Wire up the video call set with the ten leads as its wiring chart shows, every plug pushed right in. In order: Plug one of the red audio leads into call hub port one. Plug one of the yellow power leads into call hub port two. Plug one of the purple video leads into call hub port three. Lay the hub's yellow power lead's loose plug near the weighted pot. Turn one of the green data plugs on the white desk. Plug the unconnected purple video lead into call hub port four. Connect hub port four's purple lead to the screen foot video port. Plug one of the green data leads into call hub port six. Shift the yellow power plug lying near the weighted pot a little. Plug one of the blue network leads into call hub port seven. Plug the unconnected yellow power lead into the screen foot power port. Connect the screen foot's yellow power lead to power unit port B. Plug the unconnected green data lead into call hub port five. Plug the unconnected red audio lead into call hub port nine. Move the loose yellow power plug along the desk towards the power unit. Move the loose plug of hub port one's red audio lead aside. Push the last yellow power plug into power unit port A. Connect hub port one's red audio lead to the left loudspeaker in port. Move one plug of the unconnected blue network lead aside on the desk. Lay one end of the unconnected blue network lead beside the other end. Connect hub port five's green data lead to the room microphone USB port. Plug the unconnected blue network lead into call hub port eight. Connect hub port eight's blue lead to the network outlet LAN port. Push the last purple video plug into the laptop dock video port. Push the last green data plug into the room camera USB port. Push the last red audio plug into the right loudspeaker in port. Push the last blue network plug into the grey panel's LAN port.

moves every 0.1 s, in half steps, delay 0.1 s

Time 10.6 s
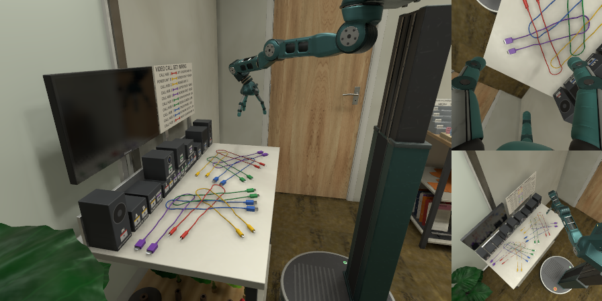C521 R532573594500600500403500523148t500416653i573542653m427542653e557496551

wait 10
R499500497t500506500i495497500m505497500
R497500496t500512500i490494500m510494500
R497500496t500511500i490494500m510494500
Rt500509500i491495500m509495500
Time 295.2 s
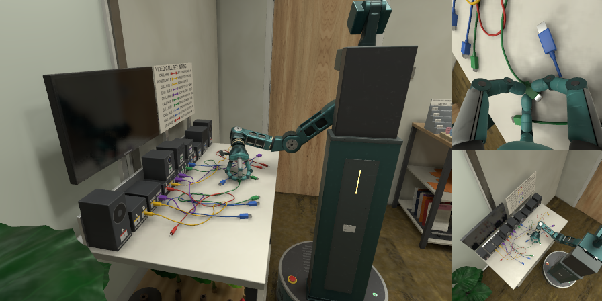C521 R515633504501586449497551586018t500486634i516509636m484509636e578599537

hold
Ri501501500m498501500
hold
hold
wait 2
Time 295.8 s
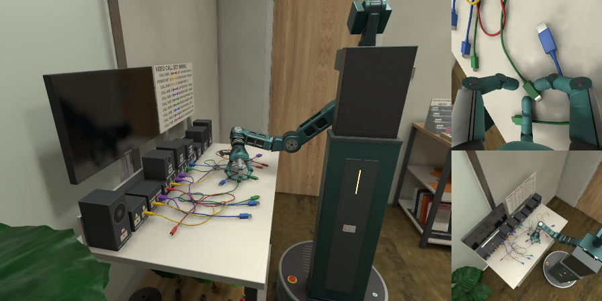C521 R515633504501586449497551586030t500477637i520512636m480512636e578599537

hold
R500494500
R501486503
R501476507
R500466513
R498462517
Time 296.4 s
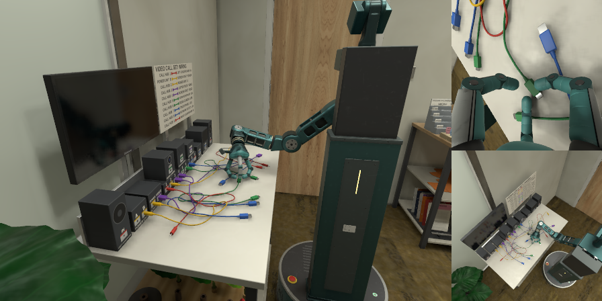C521 R515630505501586449497551586030t500477637i520512636m480512636e578598537

R500470518
R500480513
hold
hold
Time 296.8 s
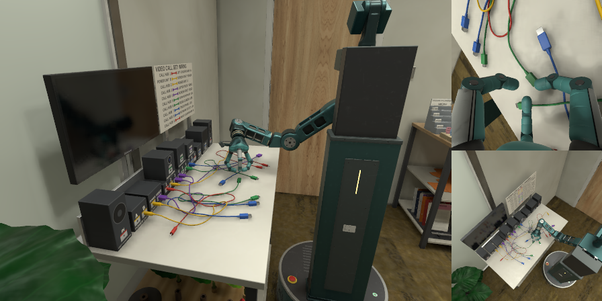C521 R515624508501586449497551586030t500477637i520512636m480512636e576596539

hold
B496500500
B485500501
B470500501
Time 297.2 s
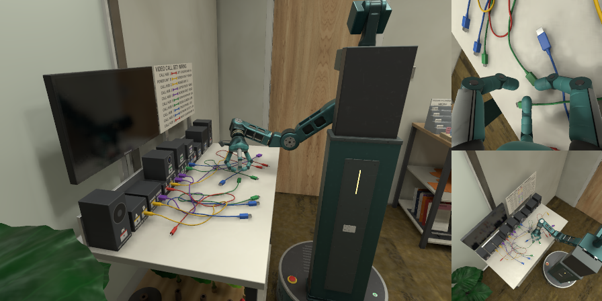C521 R515624508501586449497551586030t500477637i520512636m480512636e576596538

B457500502
B448500502
B445500502
B447500502
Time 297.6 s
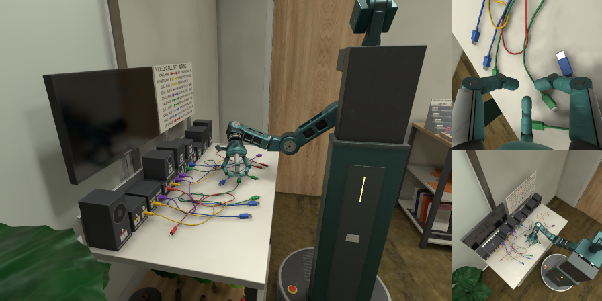C521 R510624491502586449497551586030t500477637i520512636m480512636e572596521

B455500502
B468500502
B483500501
hold
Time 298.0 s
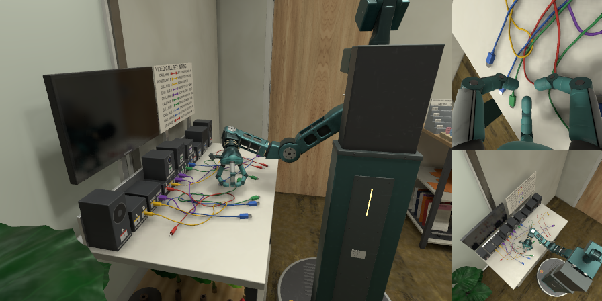C521 R506624470502586449497551586030t500477637i520512636m480512636e567596502

hold
hold
hold
hold
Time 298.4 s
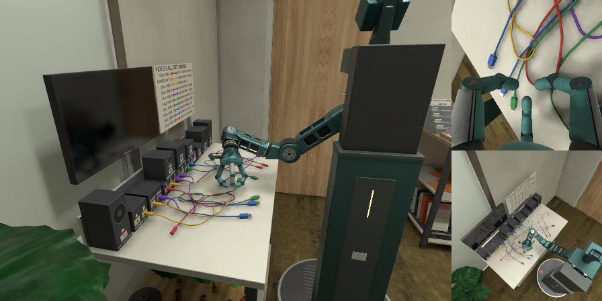C521 R506624470502586449496551586030t500477637i520512636m480512636e567596501

hold
hold
hold
hold
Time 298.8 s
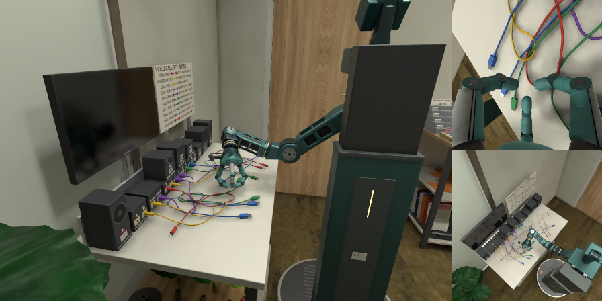C521 R506624470502586449496551586030t500477637i520512636m480512636e567596501

Rt500502499
R502498501503500508500i499499500m502499500
R504496502507498517500t500506497i493496496m507496496
R504492502512498529500t500502500i499499500m501499500
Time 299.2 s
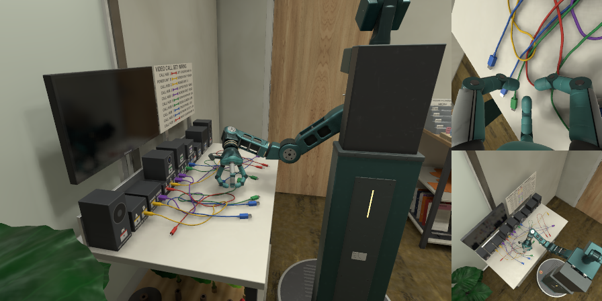C521 R506624470500586450495550586029t500478636i520511636m480512636e568597501

R505490503518496540500t500502499i497498498m503498498
R505490503521494547500t500509495i488493492m512493492
R507492504523494548500t500501500i499499500m501499500
R506494505525494549500t500506497i492495496m508495496
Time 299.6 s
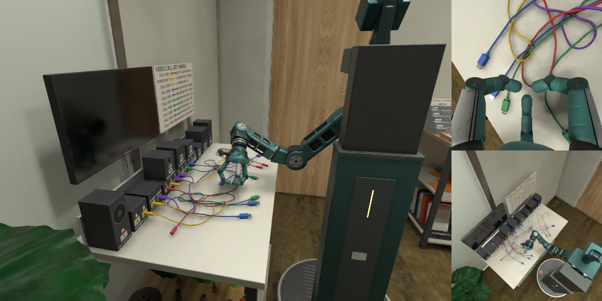C521 R506622471476589460480536591015t500484634i513508633m487508633e575604498

R505496507527492548500t500495504i506504506m494504506
R505496507529490544500
R507496508531490541500
R507498508532490539500
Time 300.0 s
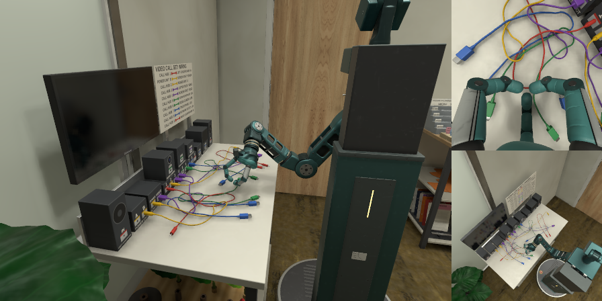C521 R506620473447581476467506594015t500483635i513508635m487508635e585612495

R506498510535488538500
R506498510537484537500
R506496510539484533500
R503494511541484530500
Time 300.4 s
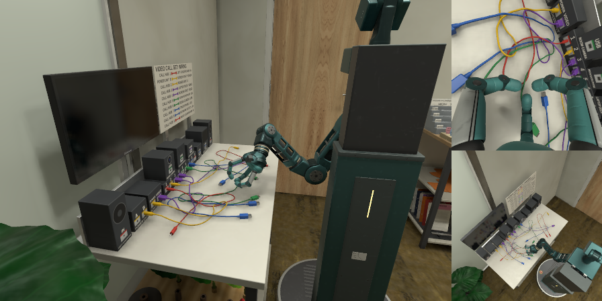C521 R507619475427567489461471588020t500481636i516509637m484509636e593617491

R503494511540482527500
R505492512542482524500
R505490512547480522500
R504488513548478520500
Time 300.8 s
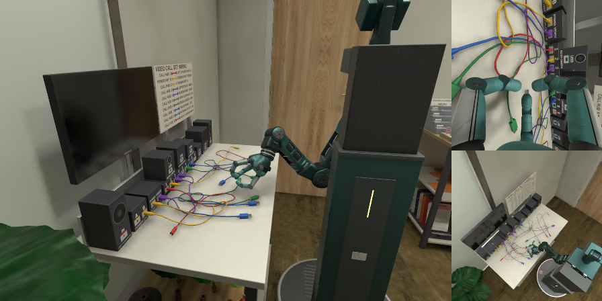C521 R508618478415552497460438568021t500481636i516509637m484509636e599620489

R504488513547478517500
R504488513549480514500
R504488513548478511500
R504492513547478508500
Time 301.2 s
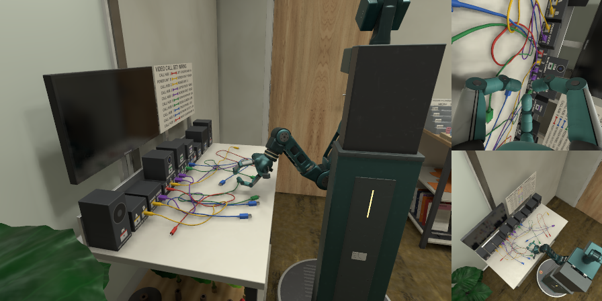C521 R509615481409541500461414533021t500481636i516509637m484509636e603621487

R504496513549478505500
R504498513551478501500
R503500515552478500500
R503504515551478497500
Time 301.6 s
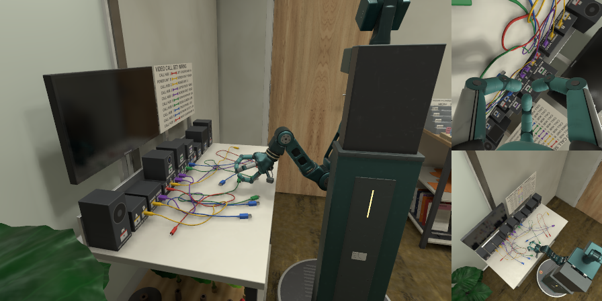C521 R510613484407538498463408492021t500481636i516509637m484509636e604621486

R503506513550478494500
R503508513549480491500
R503508513546480490500
R503504513548480486500
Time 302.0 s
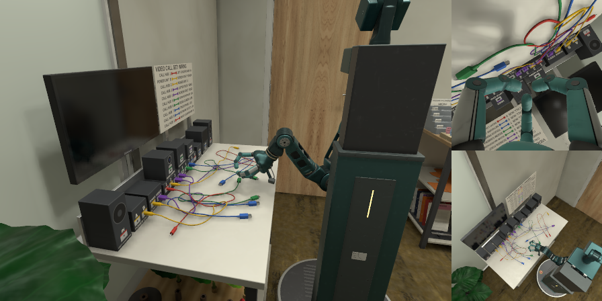C521 R510615488409542498464420452021t500481636i516509637m484509636e604621485

R503502513548482482500
R503500513547482479500
R503500513546484476500
R503500511545486474500
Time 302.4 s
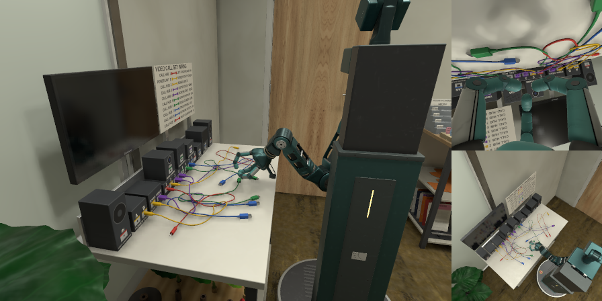C521 R511616491416554502464447423021t500481636i516509637m484509636e601620483

R502500510541486472500
R501500512541488469500
R501500512540490466500
R500502509537490463500
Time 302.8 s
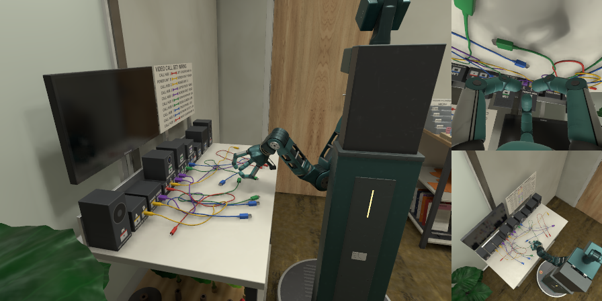C521 R512616494429569513466483407021t500481636i516509637m484509636e595618480

R500502509536492460500
R498502508533494458500
R499502506531496457500
R499504506529498456500
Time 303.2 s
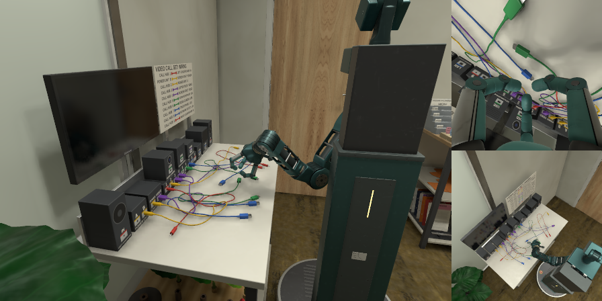C521 R513617496451582530473518406021t500481636i516509637m484509636e587613476

R499504506528498454500
R497504505527498451500
R497506505526498453500
R498518504520500461500
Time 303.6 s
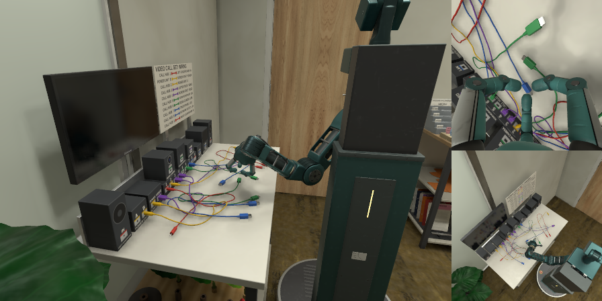C521 R513618498481586548486546412021t500481636i516509637m484509636e578606472

R499530502515500471500
R499536502508500484500
R500532500503500495500
R502520501501500498500
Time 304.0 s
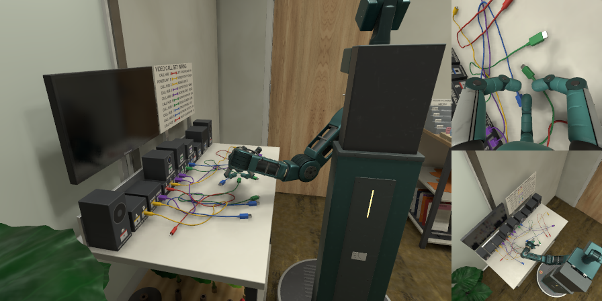C521 R513623499500581558498558419021t500481636i516509637m484509636e574602470

hold
hold
hold
R498508508
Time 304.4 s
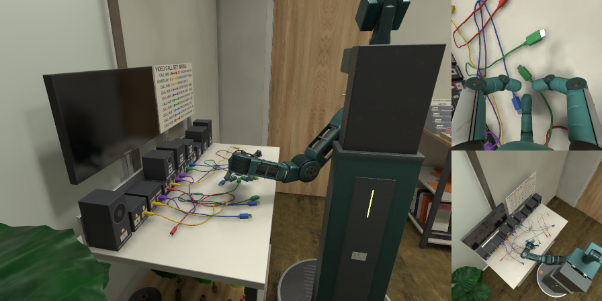C521 R514626499501581558499558419021t500481636i516509637m484509636e574603470

R498516517
R500526522497500501500
R500532522
R500526513500498500500
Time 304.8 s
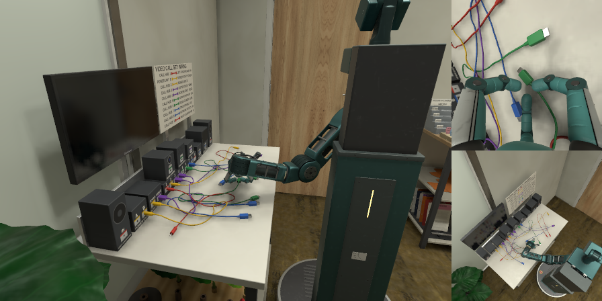C521 R513630503501582557498557418021t500481636i516509637m484509636e575604472

R501516503t500503500i497499500m502499500
R500508500t500506500i496497500m504497500
R500504500
R501502503t500504500i495497500m504497500
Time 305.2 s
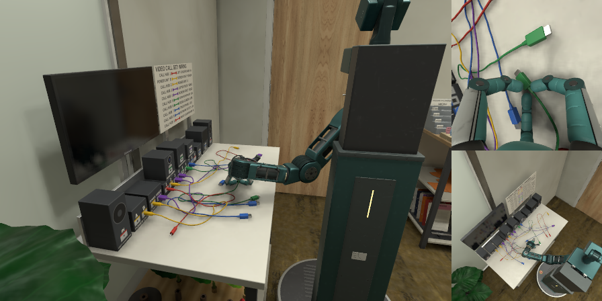C521 R513633504500582558499558418014t500485636i513508637m486508637e576605473

Rt500504500i496497500m504497500
R500502504t500504500i499500500m504497500
R502500505t500504500m500500499
R502500505t500501499i497498498m503498498
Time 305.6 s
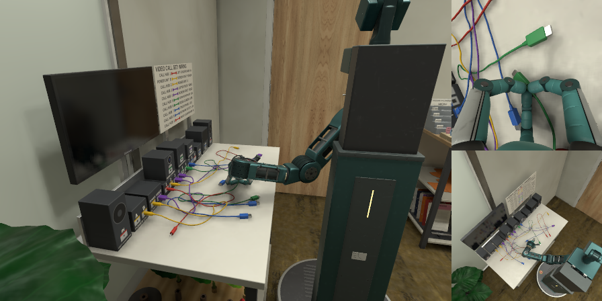C521 R513634504500582558499558418006t500490636i510506637m490506637e576605473

Rt500503497i491495494m508496494
Rt500501498i493496496m506497496
Rt500501499
Rt500501499i493496495m507496495
Ri492495495
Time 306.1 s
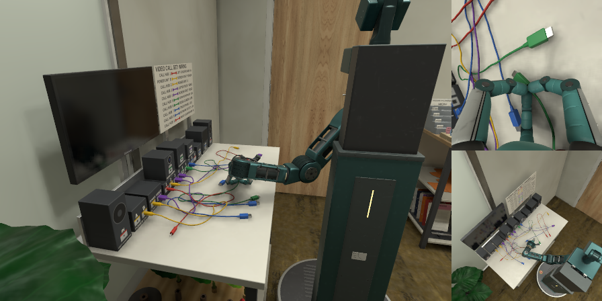C521 R513634505500582558499558418004t500493634i510506637m490506637e576605473

Rt500502499i491495494m508495494
Ri491495493
Rt500502499i490494493m510495493
Ri489494492m510494492
R501502503t500502499m511494492
Rt500502498i488493491m511493491
hold
Rt500498501i493496495m507496495
Rt500496503i496498498m503498498
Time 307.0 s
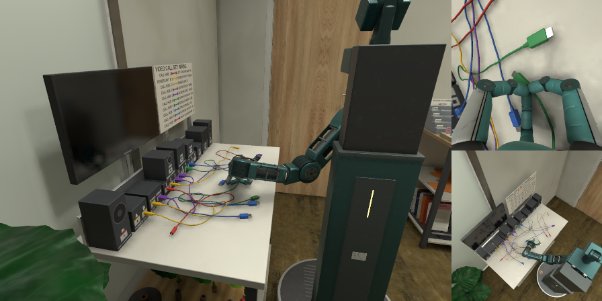C521 R514634505500582558499558418003t500495633i510506637m490506637e576605474

R502500501t500497502i496497497m504498497
R502492501t500503498i489494492m510494492
R500478500502502501500t500508494i485491488m515491488
R500464500t500508494i485491487m515491487
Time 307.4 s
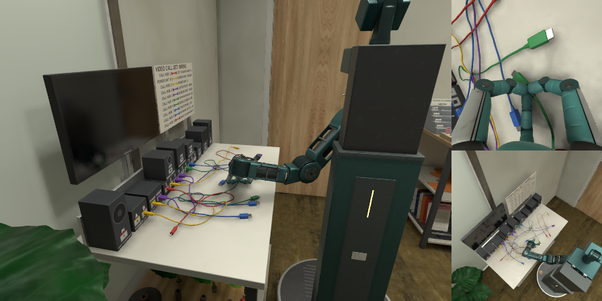C521 R514632505501582558499558418002t500494634i509505636m491505636e577605474

R500456500500500500500t500508495i484491486m516491487
R500464500i483490486m517490486
R500478500t500508494i483490485
R500490500m517490485
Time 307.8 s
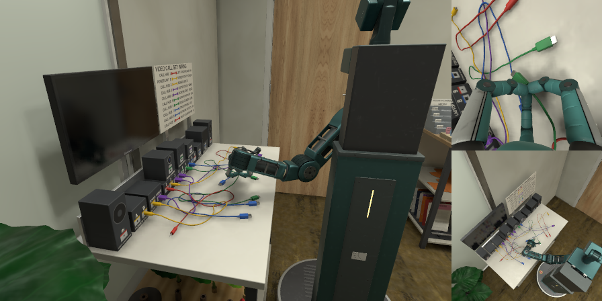C521 R514625505501582558499558418001t500495634i509505637m491505637e575604473

hold
hold
R502500501
B505500500
B515500499
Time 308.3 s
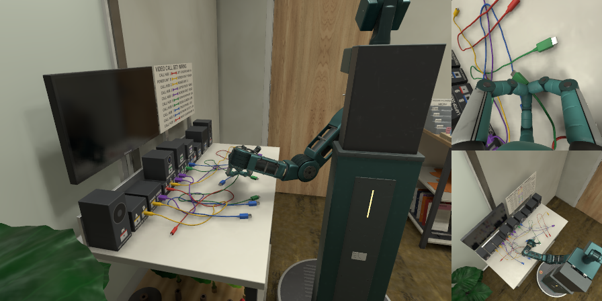C521 R514624505501582558499558419001t500495634i509505637m491505637e575604473

B523500498
B519500498
hold
hold
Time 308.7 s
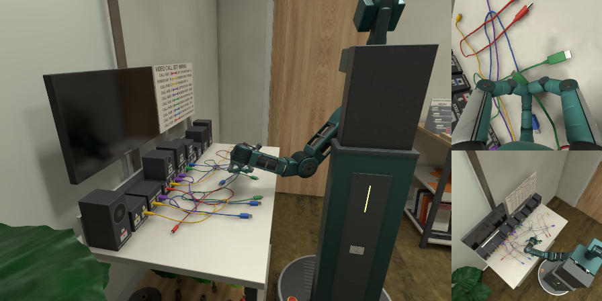C521 R516624514501582557498557418001t500495634i509505637m491505637e577604481

hold
hold
hold
hold
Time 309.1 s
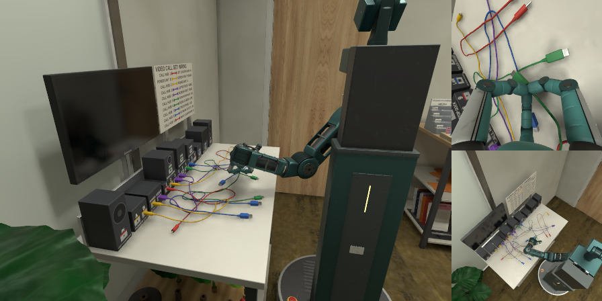C521 R516624513501581558498558419001t500495634i509505637m491505637e577604481

hold
hold
R492496498500492500500
R484492501500484500500
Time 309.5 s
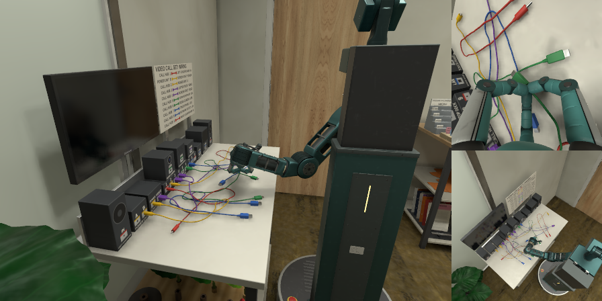C521 R515624513501581558499558419001t500495634i509505637m491505637e577604481

R470488501502470501500
R456484498504456502500
R449484499503450504500
R448488500501448503500
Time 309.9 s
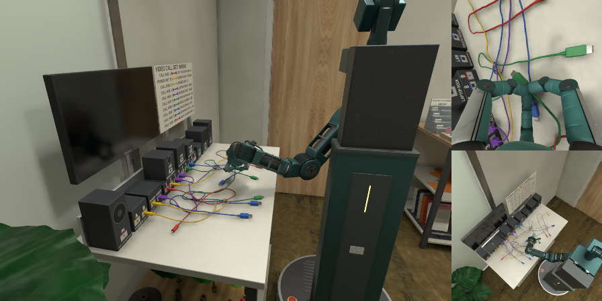C521 R507621513485581557520559422001t500495634i509505637m491505637e579606481

R447494502502446501500
R445496501504444502500
R446500500503446504500
R446502500501446503500
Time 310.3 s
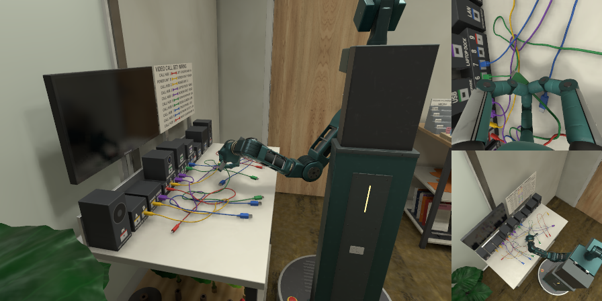C521 R495620513463580548548560437001t500495634i509505637m491505637e583610485

R445508501501446503500
R445510501501446503500
R447516502501446503500
R445520503501448503500
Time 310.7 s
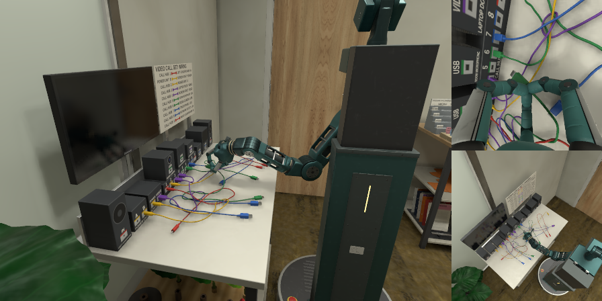C521 R482621512447579530569561461001t500495634i509505637m491505637e586612491

R444520505501458503500
R444518508501468503500
R445518510501480503500
R449516512499492502500
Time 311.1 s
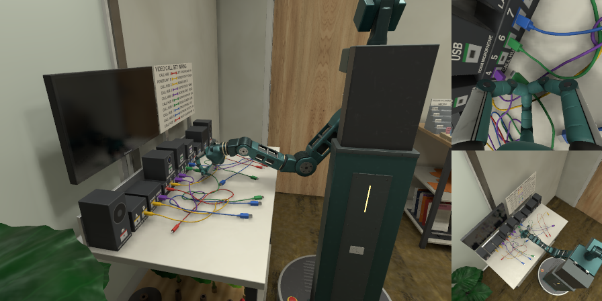C521 R470626513439578515576563483001t500495634i509505637m491505637e583610497

R461512510
R477508506
hold
hold
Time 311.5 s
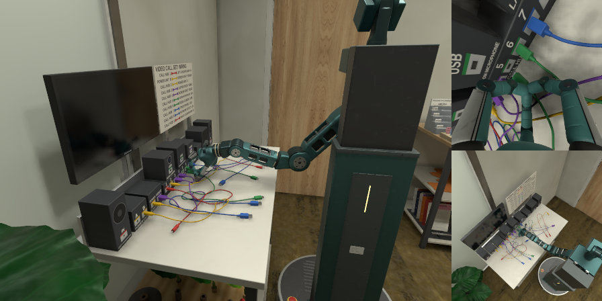C521 R462628515439578514576563484001t500494634i509505637m491505637e576605499

R500498500
hold
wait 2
R491498504508498493500
R482498509514498489500
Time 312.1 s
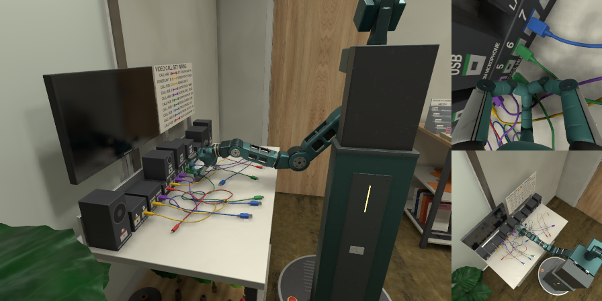C521 R462628515439578514576563484001t500494634i509505637m491505637e576605499

R484498505511500492500
R490502502
R494502499
R496504500
